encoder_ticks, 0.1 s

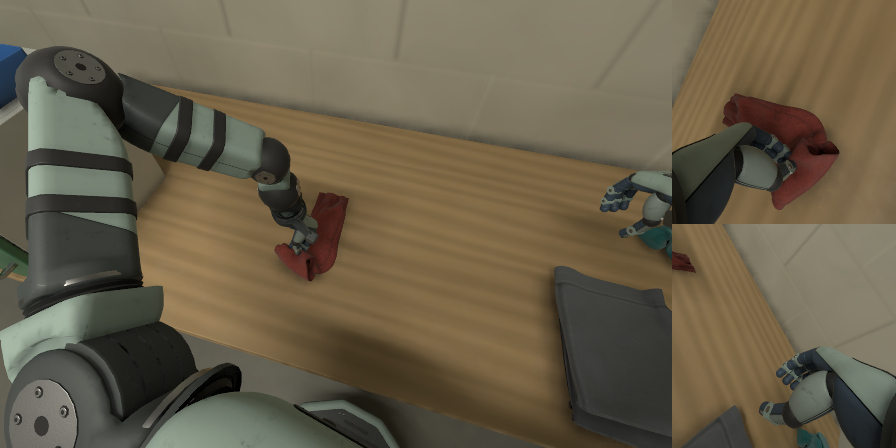R joints 147 29 16 97 12 -20 -45, 575 -236 253, -1 0 -100, 90 43 -1, 36, tips 13 15 104, 18 63 106, 3 63 105, -11 64 102. L joints 122 44 32 117 45 2 -36, 403 260 48, -46 7 -89, -88 14 46, 0, tips 12 -38 101, 17 -49 105, 4 -48 104, -11 -43 102. Torso joints 728. Base. Head 26 54. Camera 120 32 651, 52 25 -82, 43 -90 0
3721,2378,2228,3151,2190,1815,1538,36,13,15,104,18,63,106,3,63,105,-11,64,102,3441,2554,2415,3379,2560,2066,1640,0,12,-38,101,17,-49,105,4,-48,104,-11,-43,102,728,0,0,2048,2341,2668

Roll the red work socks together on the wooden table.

3722,2378,2228,3151,2190,1815,1538,36,13,15,104,18,63,105,3,63,105,-10,64,102,3426,2545,2420,3364,2552,2081,1667,0,17,-65,84,17,-28,94,3,-39,100,-11,-44,102,728,0,0,2048,2340,2668
